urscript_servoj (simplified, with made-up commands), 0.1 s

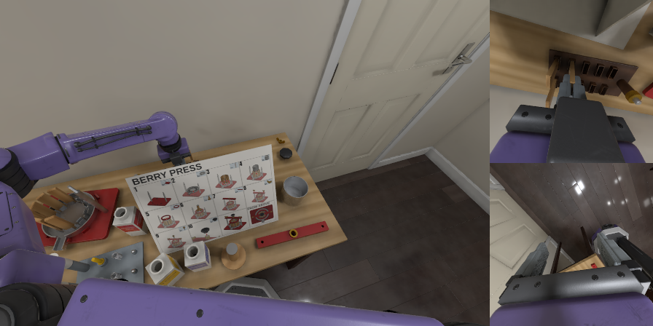R joints 147 68 29 53 -31 -119 -71, 451 -670 353, 0 0 -100, -100 6 0, 94. L joints 92 56 70 97 -67 -85 -88, 515 283 112, 0 0 -100, -44 90 0, 8. Torso joints 793. Base. Head 6 54. Camera 123 7 719, 58 6 -81, 10 -100 0
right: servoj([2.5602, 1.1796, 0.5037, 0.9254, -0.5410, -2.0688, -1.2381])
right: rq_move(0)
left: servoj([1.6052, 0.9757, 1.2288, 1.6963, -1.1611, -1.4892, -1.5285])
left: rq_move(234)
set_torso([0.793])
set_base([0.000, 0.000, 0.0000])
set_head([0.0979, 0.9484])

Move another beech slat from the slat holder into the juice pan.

right: servoj([2.5624, 1.1924, 0.5013, 0.9419, -0.5572, -2.0537, -1.2394])
left: servoj([1.6984, 1.0462, 1.2704, 1.7441, -1.0500, -1.6385, -1.3685])
left: rq_move(255)
set_torso([0.799])
set_base([0.000, 0.000, -0.0001])
